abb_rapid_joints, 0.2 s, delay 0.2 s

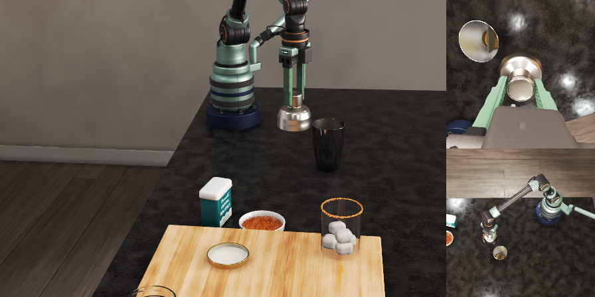R joints 16 22 87 71 -30, 436 -123 216, 0 0 -100, 25 -97 0, 41. Camera 1680 -1213 781, -76 53 -39, 58 81 -3
MoveAbsJ [15.7,22.4,86.7,71.1,-30.1], vmax, fine, tool0;
g_MoveTo 41.0;

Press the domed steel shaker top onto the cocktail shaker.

MoveAbsJ [4.8,22.8,84.2,73.3,-19.2], vmax, fine, tool0;
g_MoveTo 30.2;
